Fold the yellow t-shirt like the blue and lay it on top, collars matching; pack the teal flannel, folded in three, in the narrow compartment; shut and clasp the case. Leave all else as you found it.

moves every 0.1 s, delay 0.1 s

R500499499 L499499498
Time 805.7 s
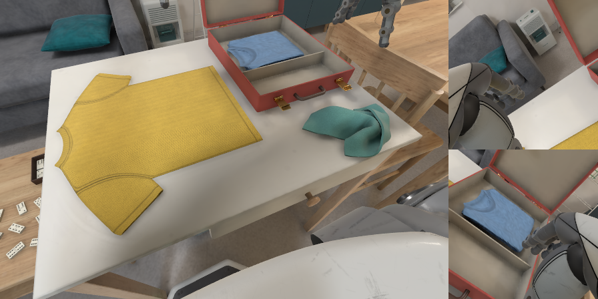C553 R573556376500600500459500591104t509490633i525612635m507613635r489613631e640549300 L466541385500600500541500409104t509510633i525388635m506387635r489387631e415501301 E476553

hold
hold
R499499498e500498499 L500500499e501500502
Re501497499 Le501498503
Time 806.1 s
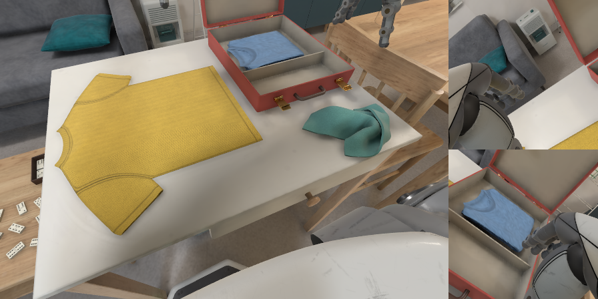C553 R573557376500600500459500591104t509490633i525612635m507613635r489613631e640549300 L466541385500600500541500409104t509510633i525388635m506387635r489387631e414501301 E476553

hold
Re501496498 Le500497502
Re501495498 Le499495503
Re501494497 Le498493503
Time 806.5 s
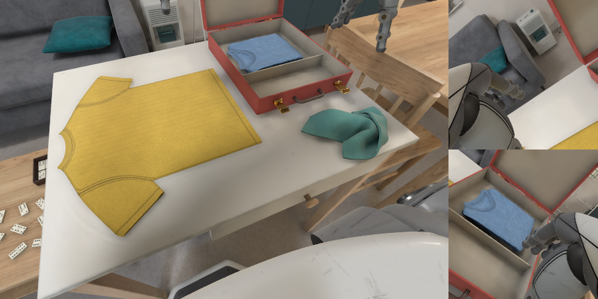C553 R573560376500600500459500591104t509490633i525612635m507613635r489613631e640551299 L466544385500600500541500409104t509510633i525388635m506387635r489387631e414503301 E476553

Re501494497 Le499494503
R500500499e501493496 Le499494503
Re501492496 Le499493503
Re501492496 Le498492504
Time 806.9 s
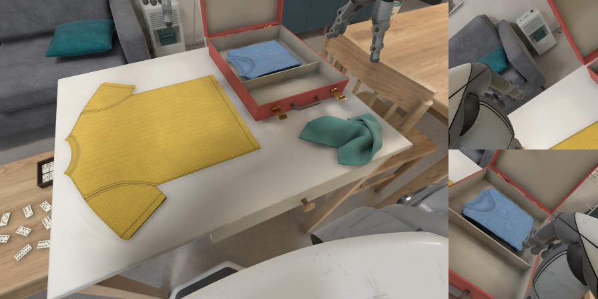C553 R573567376500600500459500591104t509490633i525612635m507613635r489613631e640554297 L466551385500600500541500409104t509510633i525388635m506387635r489387631e413505302 E476553

Re501491496 Le498491504
Re501490495 Le498490504
Re501490495 Le499491504
Re501489495 Le499490504
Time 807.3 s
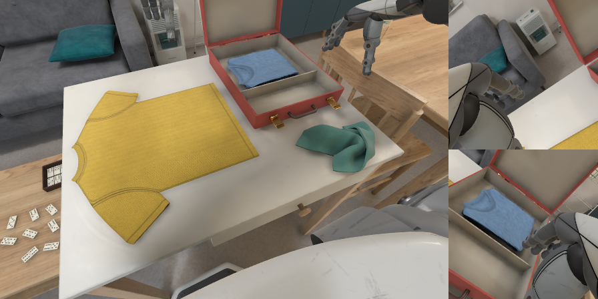C553 R573575376500600500459500591104t509490633i525612635m507613635r489613631e641559295 L466560385500600500541500409104t509510633i525388635m506387635r489387631e411509303 E476553

Re501488495 Le499490504
Re501488495 Le499490504
Re500489495 Le500490504
Re500489495 Le500490504
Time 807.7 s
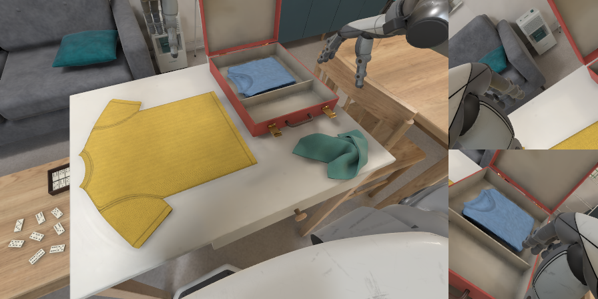C553 R573583376500600500459500591104t509490633i525612635m507613635r489613631e641563293 L466567385500600500541500409104t509510633i525388635m506387635r489387631e410513304 E476553

Re500488495 Le500490504
Re500488495 Le500490504
Re500488496 Le500490504
Re499489496 Le501491504
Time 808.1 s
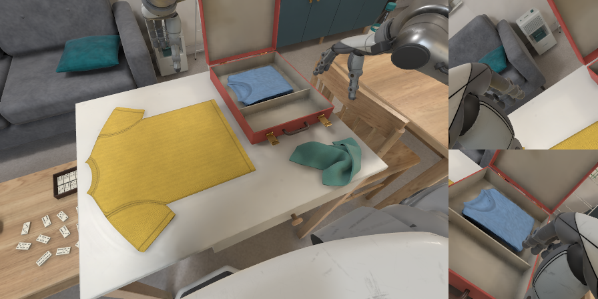C553 R573593376500600500459500591104t509490633i525612635m507613635r489613631e641567291 L466578385500600500541500409104t509510633i525388635m506387635r489387631e410517306 E476553

Re499489496 Le501491504
Re499489496 Le501490504
Re499489496 Le501490504
Re498489496 Le501491504
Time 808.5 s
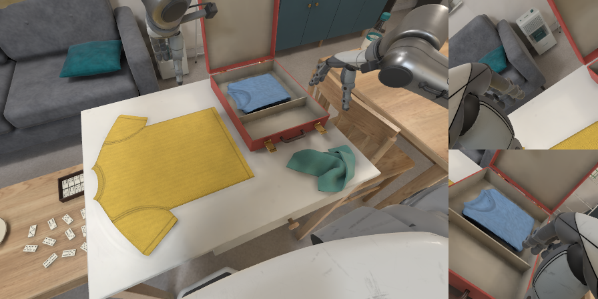C553 R573602376500600500459500591104t509490633i525612635m507613635r489613631e641572289 L466587385500600500541500409104t509510633i525388635m506387635r489387631e409522307 E476553

Re498489496 Le502491504
Re498489497 Le502490504
Re498490497 Le502491503
Re497491497 Le502492503
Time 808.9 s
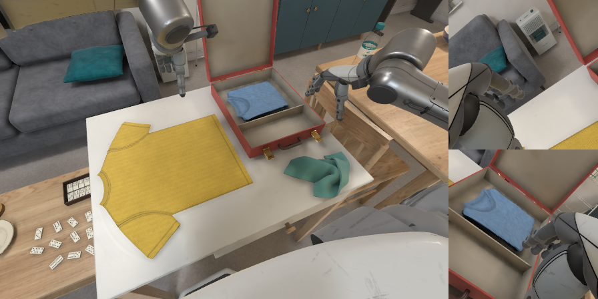C553 R573612376500600500459500591104t509490633i525612635m507613635r489613631e640577287 L466597385500600500541500409104t509510633i525388635m506387635r489387631e410527308 E476553

Re497491497 Le502491503
Re497491498 Le503492503
Re497493498 Le502494503
Re497494499 Le502495502
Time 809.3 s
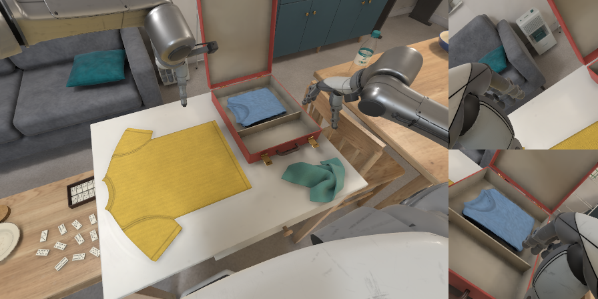C553 R573620376500600499459500591104t509490633i525612635m507613635r489613631e639582285 L466605385500600500541500409104t509510633i525388635m506387635r489387631e410532309 E476553

Re497495499 Le502496502
R500498499 L499498498
Re498496500 Le502497501
R499498498
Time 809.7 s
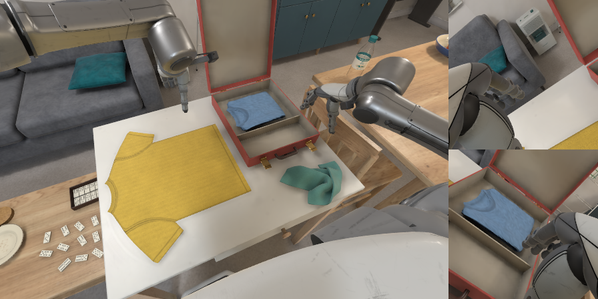C553 R573624376500600500459500591104t509490633i525612635m507613635r489613631e638584284 L466609385500600500541500409104t509510633i525388635m506387635r489387631e410534309 E476553

R499497498e498496500 Le503497501
hold
hold
hold
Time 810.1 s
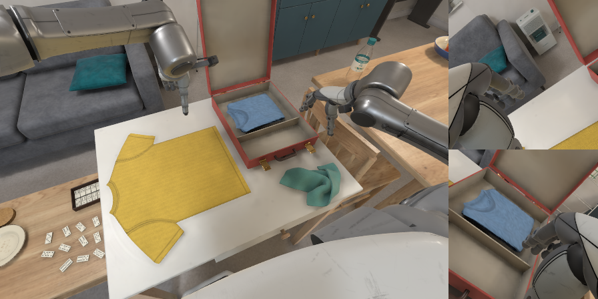C553 R573627376500600500459500591104t509490633i525612635m507613635r489613631e638585284 L466611385500600500541500409104t509510633i525388635m506387635r489387631e410535309 E476553

hold
R496498499t500501500i500499500m500499500r500499500 L499499495t500499500i500501500m500501500r500501500
R492498499t501504501i500495501m500495500r500495500 L498500491t501495501i500505501m500505500r500505500
R484498499t501508500i500492500m500492500r500492500 L496501483t501492500i500508500m500508500r500508500
R477499498t502510500i500491500m500490500r500490500 L495503476t502491500i500509500m500510500r500510500
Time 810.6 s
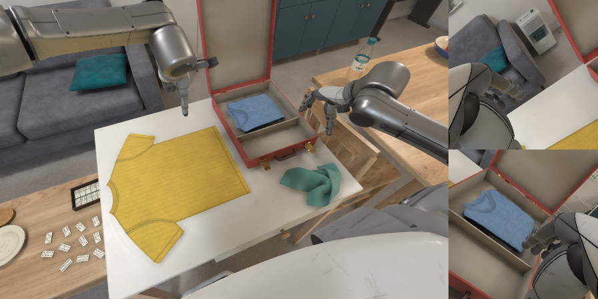C553 R571626376500600500459500591100t509493634i525608636m507609635r489610631e637586286 L466611383500600500541500409099t509507634i525391636m506391635r489390631e408535309 E476553

R469499498t502510500i500491500m500489500r500490500 L494506467t502490500i500510500m500511500r500510500
R464500497500501500500t502510500i500490500m500489500r500489500 L493508461t502490500i500510500m500511500r500511500
R461500496t502510500i500489500m500489500r500489500 L493509457500501500500t502490500i500510500m500511500r500511500
R461501495t502511500i500489500m500490500r500489500 L493509456t502489500i500510500m500511500r500511500
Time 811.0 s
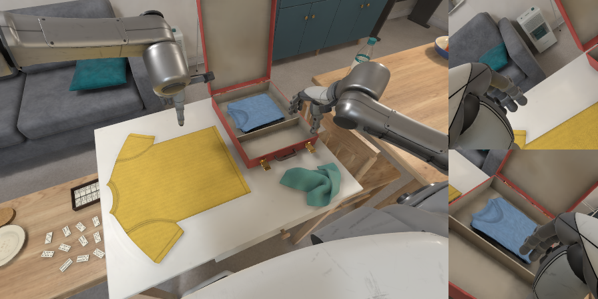C553 R560627376500600500460500592077t511504634i525597636m506597635r489598631e633590292 L464614372500600501541501409076t511495634i525403636m506403635r489402631e403533306 E476553

R462501493t502511500i500490500m500489500r500490500 L493510455t502489500i500510500m500511500r500510500
R463502492501501500500t502511500i500490500m500489500r500490500 L493511456t502489500i500511500m500511500r500510500
R464502490t500503500i500498500m500499500r500494500 L493512456t500497500i500502500m500501500r500506500
R464503489t501516498i499491499m500496499r500495500 L493513456499501500500t501484498i499509499m500504499r500505500
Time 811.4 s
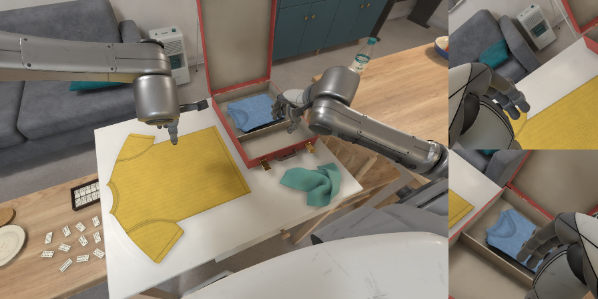C553 R544628374500600500461500592049t513518634i525584636m506583635r489584631e626597301 L461618354500600501540501408049t513482634i525416636m506417635r489416631e396533303 E476553

R466504488t500499500i500497500m500497500r500498500 L493513456t500501500i500502500m500503500r500501500
R467505486t500500501i500497500r500498500 L493514457t500500501i500503500r500502500
R468505484500500501500t500507499i500495499m500497500 L493515457t500493499i500505499m500503500
R470506483t502523494i499487497m500495498 L493516457t502477494i499513497m500505498
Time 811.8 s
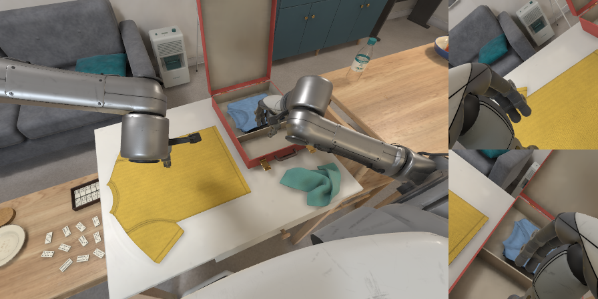C553 R530630369500600500461500592040t514523634i524578635m506580635r489580631e616605307 L459624337501600501539501408040t514477634i524421635m506421635r489420631e391535300 E476553

R472509481t500501500i501500500m500499500 L493517458499501500500t500499500i501500500m500501500
R473510480t498490502i501506501m500501501 L494519459t498510502i501494501m500498501
R475512478 L494520459
R478513477 L493521460
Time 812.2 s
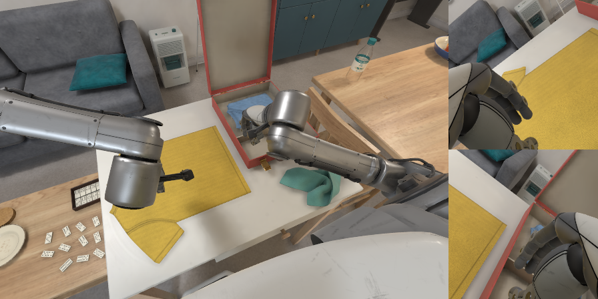C553 R519634362500600500461499592031t515529633i525575635m506577635r489579631e607614309 L456631320501600501538500408031t515471633i525424635m506423635r489421631e389541299 E476553

R481516474 L494523461
R483519473 L494525462
R486523472 L495528464
R490527472 L494530467
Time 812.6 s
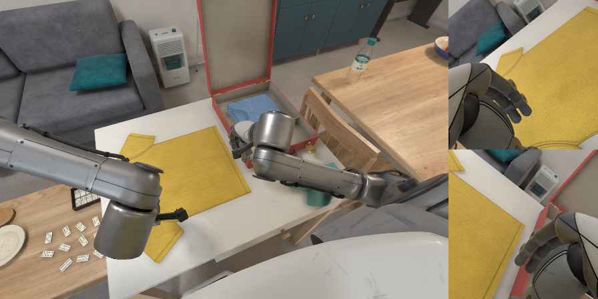C553 R510641351500600501461499592039t514523634i525578635m506578636r489579631e599623304 L453642303501600500538500408039t514477634i525421635m506421635r489421631e389555299 E476553

R495531473 L495532471
R499532475e504509474 L496531475e507528499
R502529480e507505477 L497527482500500501500e513517504
R504524485e507502481 L499522488e511512504
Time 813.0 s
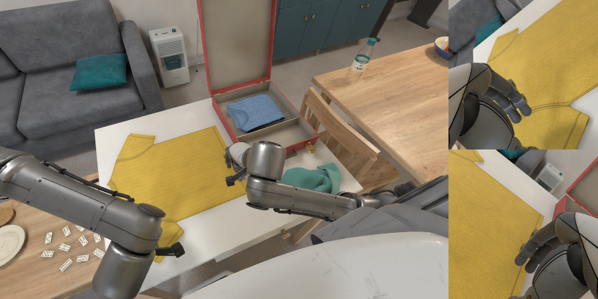C553 R508654341500600501461499592039t514523634i525578635m506578636r489579631e601627293 L451655292501600500538500408039t514477634i525421635m506421635r489421631e392567299 E476553

R504518490e505500487 L499515493
R502511494 L499509496
R501504497
hold
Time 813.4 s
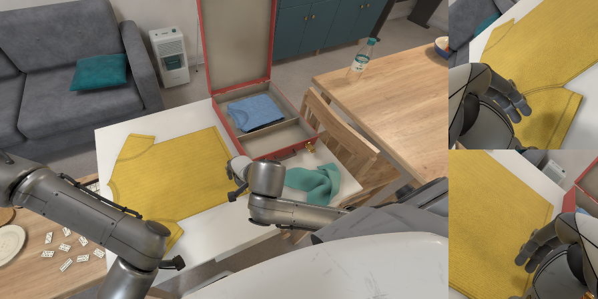C553 R509661338500600500461500592039t514523634i525578635m506578636r489579631e602628289 L451661290500600500538500408039t514477634i525421635m506421635r489421631e393571299 E476553

R500499499
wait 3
L500499498
R499498498
L500499498
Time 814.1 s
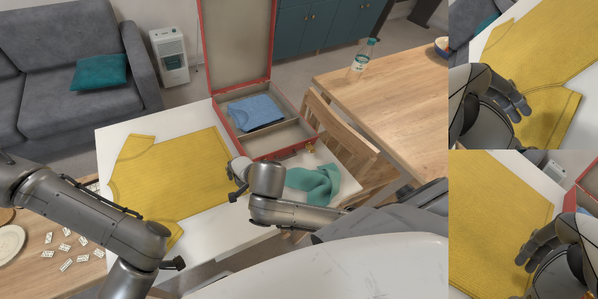C553 R509661338500600500461500592039t514523634i525578635m506578636r489579631e602628289 L451661290500600500538500408039t514477634i525421635m506421635r489421631e393571299 E476553

hold
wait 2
R500502499 L499502499
R500505499 L499505499
R500508499 L500508499
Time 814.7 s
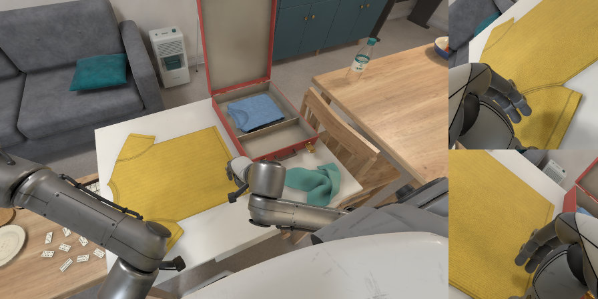C553 R509661338500600500461500592039t514523634i525578635m506578636r489579631e602628288 L451662290500600500538500408039t514477634i525421635m506421635r489421631e393571298 E476553

R500509499 L500509499
R500508499 L500507499
hold
R500499499
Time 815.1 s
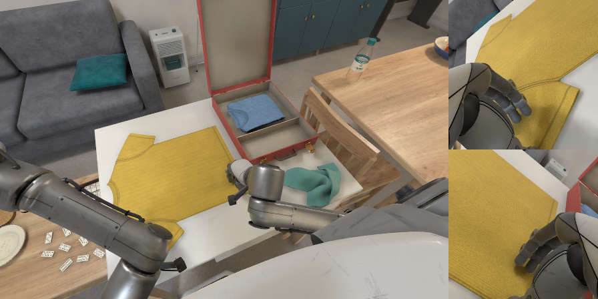C553 R509665338500600500461500592039t514523634i525578635m506578636r489579631e603628287 L451665290500600500538500408039t514477634i525421635m506421635r489421631e393573298 E476553

L499501499
R500500499 L499502499
L500502499
R499501499 L500502499
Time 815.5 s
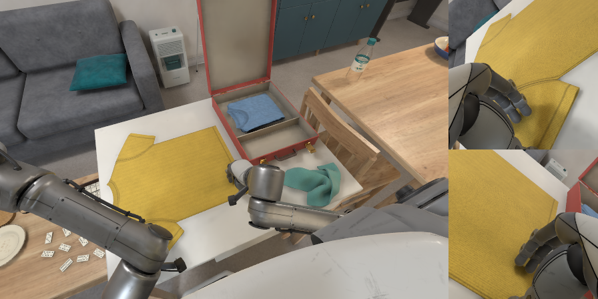C553 R509665338500600500461500592039t514523634i525578635m506578636r489579631e603628287 L451665290500600500538500408039t514477634i525421635m506421635r489421631e393574298 E476553

R499501499 L500502499
R500502499 L500502499
R500502499 L500503499
R500502499
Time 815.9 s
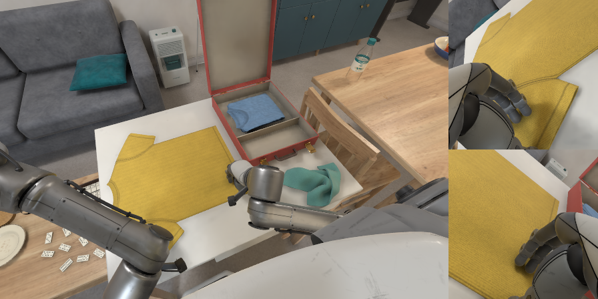C553 R509666338500600500461500592039t514523634i525578635m506578636r489579631e603628286 L451666290500600500538500408039t514477634i525421635m506421635r489421631e394574298 E476553

R500502499
R500502499
Rm500501500 Li500500501
hold
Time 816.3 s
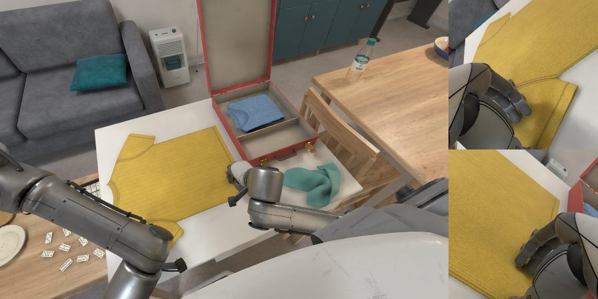C553 R509667338499600501461499592039t514523634i525578635m506578635r489579631e603628286 L451667290500600500538500408039t514477634i525422636m506421635r489421631e394574298 E476553

hold
Ri500501501
Rt501504500i500498500m500497500r500496500 L499502499t501497500i500504500m500504500r500504500
R499501500t501505500i500496500m500496500r500495500 L499502500t501495500i500506500m500505500r500505500
R499501501t501505500i500495500m500496500r500495500 L499502501i500507500m500505500r500505500
R499501502t501504500m500496500r500495500 L499502502t501496500i500507499m500505500r500505500
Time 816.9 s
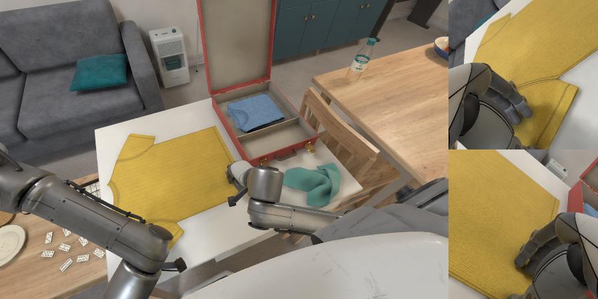C553 R509667338499600501461499592033t515526634i525576635m506575635r489575631e602628287 L451666290500600500538501408033t514475634i525425636m506425635r489425631e393574298 E476553

R499502502t501504500i500495500m500496500r500495500 L498502502t501496500i500507499m500505500r500505500
R499502501t501504500i500495500m500496500r500495500 Lt501496500i500506500m500505500r500505500
R499501501t501504500i500495500m500496500r500495500 L499501501t501495500i500505500m500505500r500505500
R499502501t501504500i500495500m500496500r500495500 L499501502t501495500i500505500m500505500r500505500
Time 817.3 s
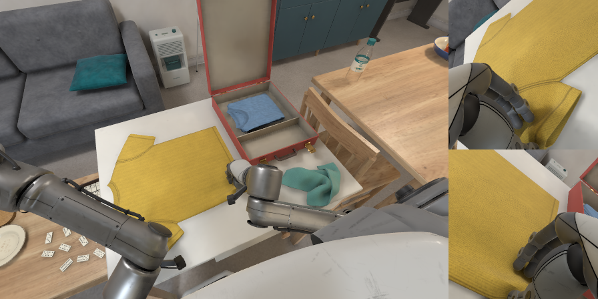C553 R509667339499600501461499592023t515531634i525569635m506570635r489568631e602629288 L450666291500600500538500408022t515471634i525433636m506432635r489432631e393573298 E476553

R499502502t501504500i500495500m500496500r500495500 L498502502t501495500i500506500m500505500r500505500
R499502501t501504500i500495500m500496501r500495500 L498501502t501495500i500505500m500505500r500505500
R499502501t501505500i500495500m500496501r500495500 L499501502t501495500i500506500m500505500r500505500
R499502501t501505500i500495500m500496500r500495500 L499502502t501495500i499507500m500505500r500505500
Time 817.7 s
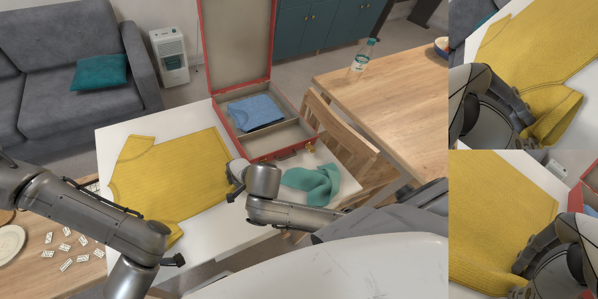C553 R508667341499600501461499592013t516535634i525563635m506565635r489562631e601629288 L450666292500600500538500408011t516466634i525439636m506438635r489438631e392572298 E476553

R499503501t501505500i500495500m500495500r500495500 L499501501t501494500i499506500m500505500r500505500
R500503501t501505500i500495500m500495500r500495500 L498501501t501494500i500507499m500505500r500505500
R500503501t501506500i500495500m500495500r500494500 L498502501t501494500i500506498m500505500r500505500
R500503500t501507500i500494500m500495500r500494500 Lt501494500m500505500r500506500
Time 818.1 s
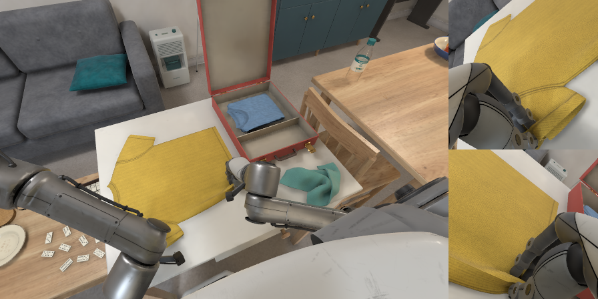C553 R508667342499600501461499592005t516538635i525558636m506559635r489555632e601629289 L449666293500600500538500408001t516462635i525446636m506444636r489444632e392571298 E476553

R500502499t500502499i500494499m500495500 Lt500498499m500506499
Ri499494499m500494500 L499502500t502481493i497509496m500505497
Rm500494499 Lt504466485i495518492m499509495
Rt502520494i497491496m500496497 Lt506455477i493524488m499511493
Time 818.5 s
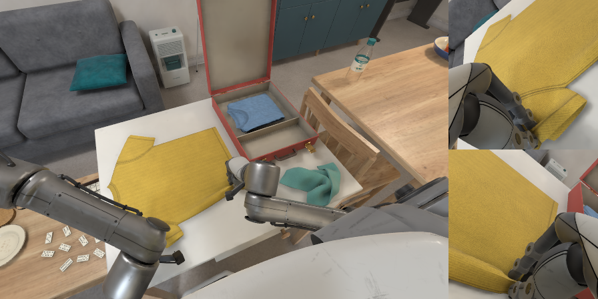C553 R508666342499600501461499592001t516536635i525553635m507554636r489551632e601629289 L449666293500600500538500408000t517460635i525446635m506447635r489449632e392571298 E476553

Rt505536486i496485493m499493495 Lt506457477
Rt507548476i494478488m499490493 Lt506457477
Rt507546476 Lt506457477i493525487m497511494
Rt506545476 Lt506457477
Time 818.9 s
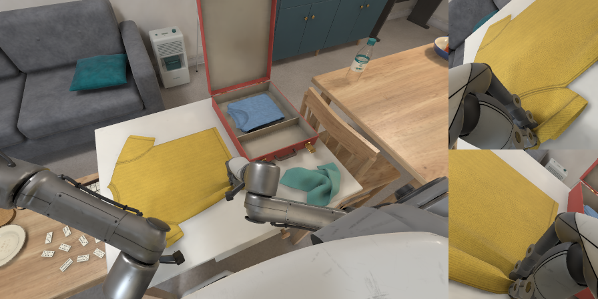C553 R508667342499600500461499592000t517540635i525554636m507555635r489551632e601629289 L449666293500600500538500408000t517459635i525447635m508447635r489449632e392571298 E476553

Rt506544476 Lt506457477
R500502499t506544476 Lt506457477
Rt506544476 L499500500t506457477
R500501499499500499500t506544476m497487493 L499498501499500500500t506457477
R500500500498500499500t506544476 L498494502498500499500t506457477
R499498501497500498500t506543476 L498489504498500499500t506457477
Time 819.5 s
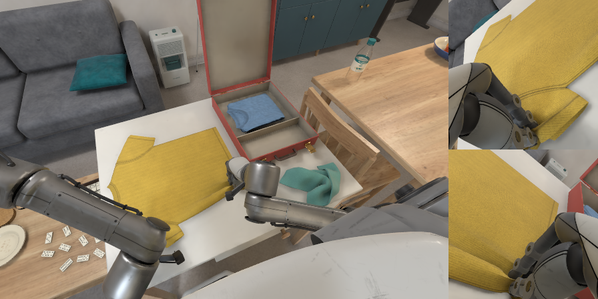C553 R508666341500600500461500592000t517542635i526555636m504552633r489551632e600629290 L449666294500600499538499408000t517459635i525447635m508447635r489449632e391570298 E476553

R499496501497500498500t506542476m503493496 L497484506497500498500t506457477
R499494502496500498500t506541477 L496480508495500498500t506457477
R499493503495500498500t506541477 L494478511494500498500t506457477
R498492504494500497500t506540478 L493478514494500498500t506457477
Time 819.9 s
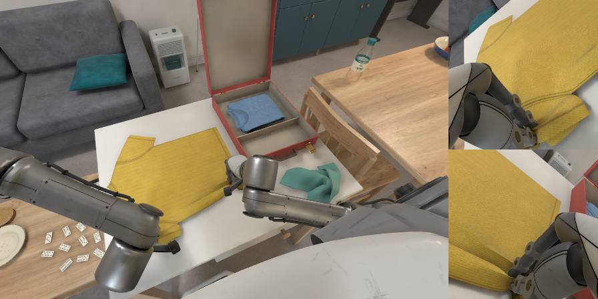C553 R508665342502600494461506592000t517544634i526557636m507552633r489551631e599628294 L448659296503600494538493408000t517459635i525447635m508447635r489449632e387559298 E476553

R497492504494500497500t506540478 L493479517494500497500t506457477
R497492504494500497500t505540478 L492481518494500497500t506457477
R497493505494500497500t505540478 L491483519495500497500t506457477
R497493505494500497500t505540478 L491484520495500498500t506457476
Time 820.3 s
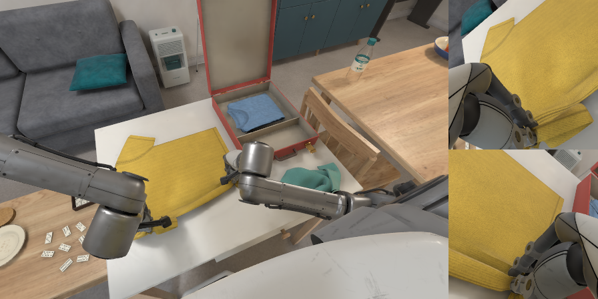C553 R507662344506599486462516591000t518544634i527557637m508552633r489551632e595628300 L445651303506599485538484409000t517459635i525447635m508447635r489449632e382545295 E476553

R497493505494500498500t505540478 L490486521494500498500t506457476
R497494506494500498500t505540477 L490488522494500497500t506457476
R497495507495500497500t505540477 L490490523495500497500t506457477
R496496506495500497500t505540477 L489493524495500497500t506457476
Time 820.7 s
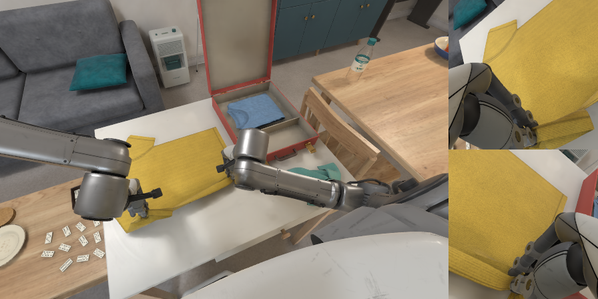C553 R506660346509597477462525589000t518544634i527557637m508552633r489551632e591627306 L442646312509597478537476410000t517459635i525447635m508447635r489449632e379535292 E476553

R496496507494501498500t505540477 L489495524495500498500t506457476
R497497507494501498500t505540477 L489497524495500498500t506457476
R497498507494500497500t505540477 L489498524495500498500t506457476m498512493
R497499506494500497500t505540477 L489501524495500497500t506457476
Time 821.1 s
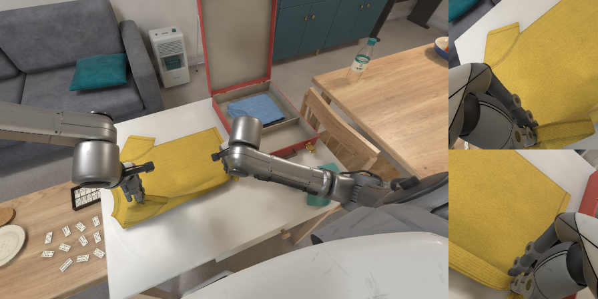C553 R505659349512594469464533587000t518544634i527557637m508553633r489551632e587626311 L437644322512595470536468413000t517458635i525447635m507447635r489449632e379532290 E476553

R497500506495500497500t505540477 L489504524495500497500t506457477e500504501
R497500505495500498500t505540477 L489506524495500497500t506458477
R497501505494500498500t505540477 L490508523495500497500t506458477m502508496
R498502505494500498500t505540477 L491511521494500497500t506458477
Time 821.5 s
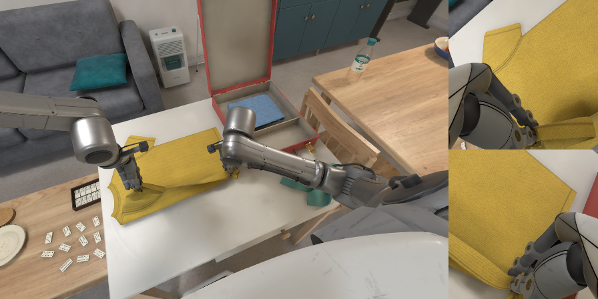C553 R504659351516591462465542584000t518544634i527557637m508553634r489551632e583625315 L433646332515591462535460415000t517458635i526446636m503451633r489450631e379536291 E476553

R498503505494500497500t505540477m498491495 L491514520494499497500t506458477
R498503504494500497500t505540477 L491517519495499497500t506458477m501509495
R498504504495500498500t505540477e492496511 L492519517495500498500t506458477
R498504503495500498500t505540477e495493513 L494520514495500498500t506458477
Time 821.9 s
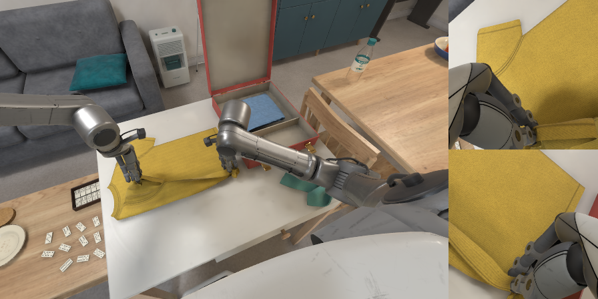C553 R503661353519586454467550580000t518545634i527557637m507553634r489551632e580624319 L430653340519587454534451420000t517458635i526446636m505450634r489449631e380545292 E476553

R499504502495500498500t505540477e497492513 L495519511495500498500t506458477
R499503502496500498500t505540477e497491513 L496517508496500498500t506458477
R500503501497500499500t505540478 L497513505497500498500t506458477
R500501500498500499500t505540478 L499508502t506458477
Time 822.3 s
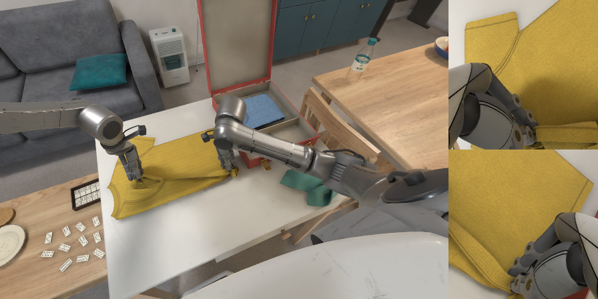C553 R503663354522583448469556576000t518545634i527557637m507553634r489551632e579621323 L428660345521583448532444424000t517457635i526446636m504450634r489449631e382554294 E476553

R500500499t505540478 L499504500t506458477
Rt505540478m499490495 Lt506458477
Rt505540478 Lt506458477
Rt505540478 Lt506458477
